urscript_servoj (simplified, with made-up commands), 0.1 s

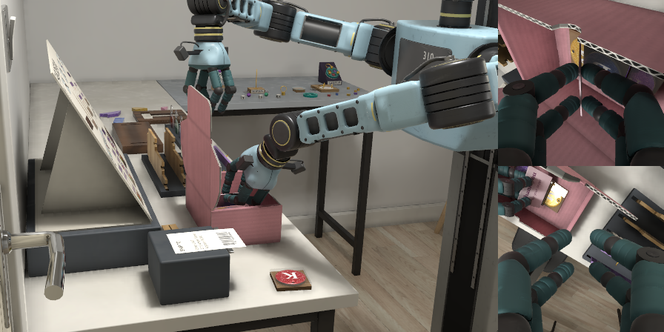R joints 101 32 -86 79 -78 97 -74, 533 -127 213, 0 12 -99, 54 -83 -10, 16, tips 19 -16 131, 19 16 131, -19 16 131, -19 -15 131. L joints 98 39 -115 106 -91 26 162, 511 8 66, 29 -62 -73, 0 76 -64, 0, tips 19 7 131, 19 -9 131, -19 -8 131, -19 8 131. Torso joints 630. Base. Camera 852 1167 508, -29 -91 -30, -96 29 3
right: servoj([1.7647, 0.5568, -1.4937, 1.3847, -1.3621, 1.6862, -1.2849])
right: rq_move(219)
right: set_thumb([0.019, -0.016, 0.131])
right: set_index([0.019, 0.016, 0.131])
right: set_middle([-0.019, 0.016, 0.131])
right: set_ring([-0.019, -0.015, 0.131])
left: servoj([1.7072, 0.6827, -2.0087, 1.8441, -1.5813, 0.4535, 2.8324])
left: rq_move(254)
left: set_thumb([0.019, 0.007, 0.131])
left: set_index([0.019, -0.009, 0.131])
left: set_middle([-0.019, -0.008, 0.131])
left: set_ring([-0.019, 0.008, 0.131])
set_torso([0.630])
set_base([0.000, 0.000, 0.0000])

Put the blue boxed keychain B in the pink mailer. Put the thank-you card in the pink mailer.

right: servoj([1.7563, 0.5354, -1.4541, 1.2773, -1.3748, 1.7160, -1.8290])
right: rq_move(218)
right: set_thumb([0.019, -0.017, 0.131])
right: set_ring([-0.019, -0.016, 0.131])
left: servoj([1.7059, 0.6812, -2.0090, 1.8413, -1.5814, 0.4535, 2.8317])
left: rq_move(223)
left: set_thumb([0.019, 0.016, 0.131])
left: set_index([0.019, -0.017, 0.131])
left: set_middle([-0.019, -0.016, 0.131])
left: set_ring([-0.019, 0.016, 0.131])
set_base([0.000, 0.000, 0.0002])
